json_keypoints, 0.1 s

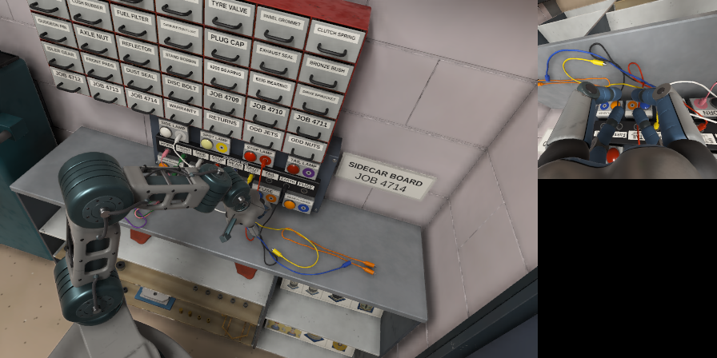R 534 -97 856, 45 -14 -88, 72 63 27, 34, tips 0 -26 157, 22 0 158, 0 27 157, -22 0 158. Base. Camera -83 -232 1644, 70 12 -70, 30 -94 14
{"arm": {"points": [479.8, -80.7, 961.6, 514.8, -114.2, 848.5, 553.8, -80.1, 863.3], "thumb": [0.0, -26.0, 157.3], "index": [22.3, 0.0, 157.5], "middle": [0.0, 26.8, 157.1], "ring": [-22.0, 0.0, 157.7]}, "base": [0.0, 0.0, 0.000]}

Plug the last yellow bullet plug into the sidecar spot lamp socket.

{"arm": {"points": [494.5, -124.4, 951.7, 510.6, -146.9, 831.8, 558.4, -126.4, 846.6], "index": [21.8, 0.0, 157.3], "middle": [0.0, 26.8, 156.8]}}
